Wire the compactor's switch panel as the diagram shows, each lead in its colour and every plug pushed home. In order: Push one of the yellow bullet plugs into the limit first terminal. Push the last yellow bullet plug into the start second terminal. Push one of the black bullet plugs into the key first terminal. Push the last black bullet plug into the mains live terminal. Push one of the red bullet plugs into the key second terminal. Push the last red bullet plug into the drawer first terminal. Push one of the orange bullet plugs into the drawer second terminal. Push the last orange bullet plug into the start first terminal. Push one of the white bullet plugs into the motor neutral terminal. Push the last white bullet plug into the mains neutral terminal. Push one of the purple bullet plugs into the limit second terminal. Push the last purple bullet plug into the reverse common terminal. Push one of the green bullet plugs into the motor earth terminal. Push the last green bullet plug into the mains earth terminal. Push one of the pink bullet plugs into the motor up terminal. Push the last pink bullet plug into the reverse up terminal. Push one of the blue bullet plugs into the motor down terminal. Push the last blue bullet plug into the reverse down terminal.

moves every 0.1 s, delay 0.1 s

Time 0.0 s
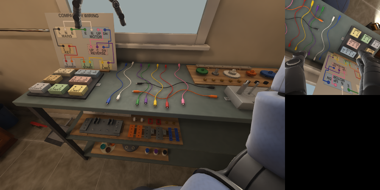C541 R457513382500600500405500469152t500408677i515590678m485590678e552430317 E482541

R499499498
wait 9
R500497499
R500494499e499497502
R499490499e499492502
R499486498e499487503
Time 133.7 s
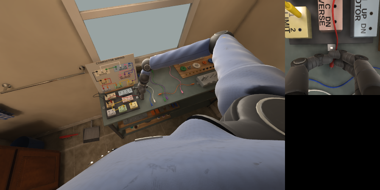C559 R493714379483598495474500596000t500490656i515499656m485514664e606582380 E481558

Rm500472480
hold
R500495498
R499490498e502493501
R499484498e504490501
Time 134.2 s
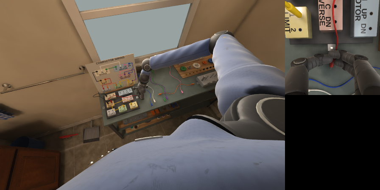C559 R493714379483598495474500596000t500489657i515498656m485514664e606581380 E481558

R497478497501501501500t500516492m500472479e508491499
R492473492500502505500e513491496
R484468487500503508500
R476465481500504513500i500491494m500471478
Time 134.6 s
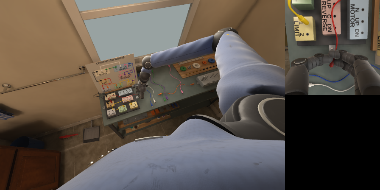C559 R492706378480598496475499597000t500489657i515498656m485514664e609577380 E481558

R471465476499504516500
R468465474499505518500e528504485
R466465473499505519500e527507484
R466466472498505520500t500516492m500470477e526512482
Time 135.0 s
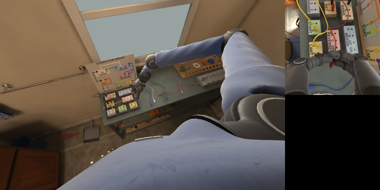C559 R479690369459591497482495598000t500489657i515498656m485514664e618577376 E481558

R464466471498505521500e524515482
R462473472498504520500e518521484
R459480473497504520500e510528485
R456491473497504521500i500490493m500470475e504538484
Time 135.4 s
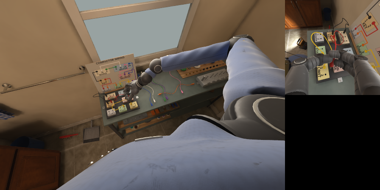C559 R466678359438579499490494599000t500489658i515498657m485514664e624583371 E481558

R453500474497504521500e497546484
R451506474497504520500e489552484
R451510475497503519500e483554484
R456513477498503516500e479550486
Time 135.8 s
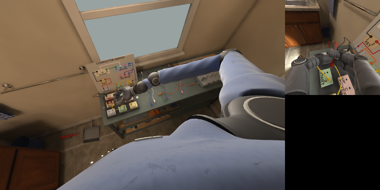C559 R444675347417556500498497600000t500489658i515498657m485514664e620601366 E481558

R464514481499502511500t500515493
R473517486499501507500
R483521491
R491523496t500516492m500469474
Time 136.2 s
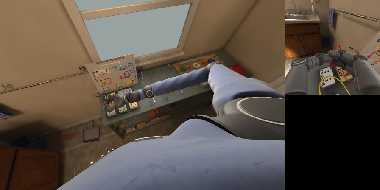C559 R428680340409542500500500600000t500489659i515498657m485514664e611618362 E481558

R495522498e494512494
R497521499e496509495
R497518499e496507496
R497513499e497505497
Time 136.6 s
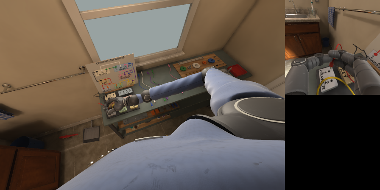C559 R426690339409541500500500600000t500489659i515497657m485514664e608624360 E481558

R498508499e499503498
Re500501499
hold
hold
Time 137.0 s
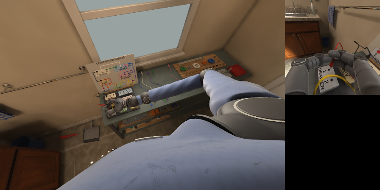C559 R425694339409541500501500600000t500489659i515497657m485514664e606626359 E481558

Rt500516493m500469473
hold
hold
hold
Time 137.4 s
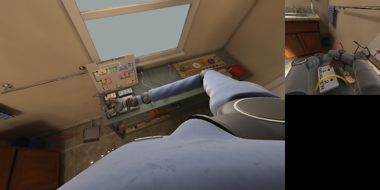C559 R425694339409541500501500600000t500488660i515497658m485514663e606626359 E481558

Rt500519488m500471476
Rt500502497i500508502m500508510
Rt500519483i500488492m500502512
Rt500519484m500502510
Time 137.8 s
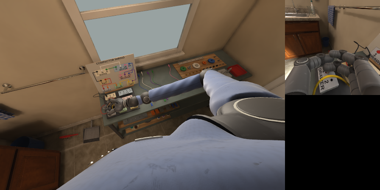C559 R425694339409541500501500600000t500493660i515499657m485487641e606626359 E481558

hold
Rt500519484
hold
hold
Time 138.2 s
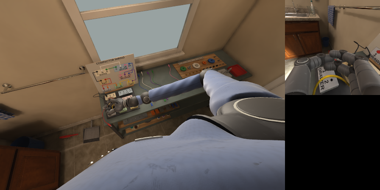C559 R425694339409541500501500600000t500494659i515500658m485488645e606626359 E481558

hold
Rm500501507
hold
hold
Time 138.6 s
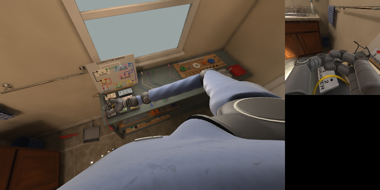C559 R425694339409541500501500600000t500494660i515500658m485488645e606626359 E481558

hold
hold
hold
hold
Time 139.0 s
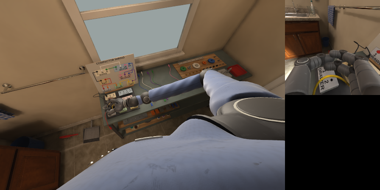C559 R425694339409541500501500600000t500494660i515500658m485488645e606626359 E481558

hold
hold
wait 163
Rm500500504
R501494496500502499500t500515487i500491494m500504506
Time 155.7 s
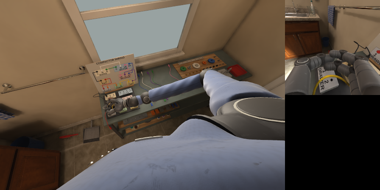C559 R425694339409541500501500600000t500494660i515500658m485488645e606626359 E481558

R503489493500504498500t500501494i500505499m500516511
R506483487500506496500t500485498i500515501m500531515
R508479481500510495500t500480500i500522502m500529514e505502497
R507483474499515494500i500520503m500525513
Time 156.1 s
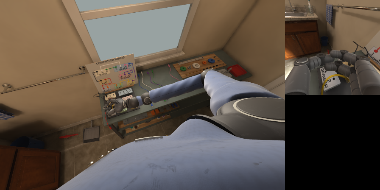C559 R426692337410543504505500600000t500494658i515502657m485490644e608626358 E481558

R506490469498518493500i500512502m500518507
R504497468499518494500m500510503e486535477
R503504470499517496500e481541470
R502507473499517497500e479551458
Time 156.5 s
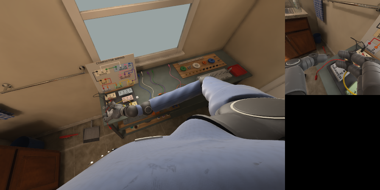C559 R430686326418552524529501596026t500474659i515524660m485521660e605636352 E481558

R502508474500516498500e477558446
R501508476501515499500e474558439
R502508477501515499500e470555435
R502508478501515499500e467552430
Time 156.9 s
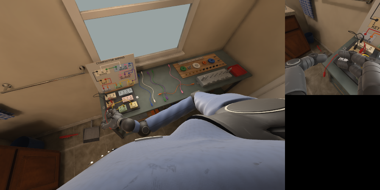C559 R432689316427555540549502587028t500474659i515524660m485524660e595657333 E481558

R502510479502515499500e467546428
R502511479503515500500e469539430
R501511480503515500500e473533427
R501512480502515500500e480530419
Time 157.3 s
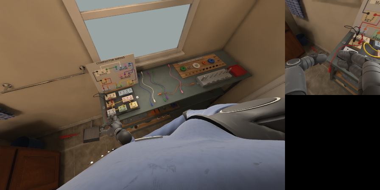C558 R433693308436555553565501576028t500474659i515524660m485524660e583676306 E481558

R501515481502515500500e487523414
R501519482502515500500e489518413
R501523483502515500500e489512415
R501527484501516500500e488506416
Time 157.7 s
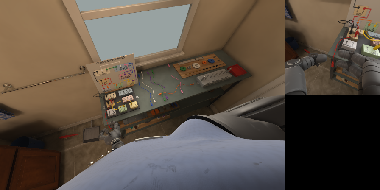C558 R434698301446555564577501564028t500474659i515524660m485524660e577686273 E481558

R500529485501515500500e487501421
R499527487502513500500e486498432
R500522490502510500500e488497453
R500515493501508500500
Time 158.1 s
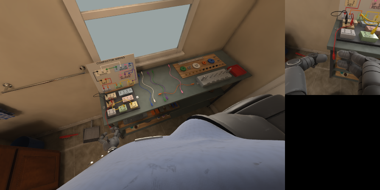C558 R435710296461554575589500546028t500474659i515524660m485524660e572687241 E481558

R500509496
R499504498500502500500
hold
hold
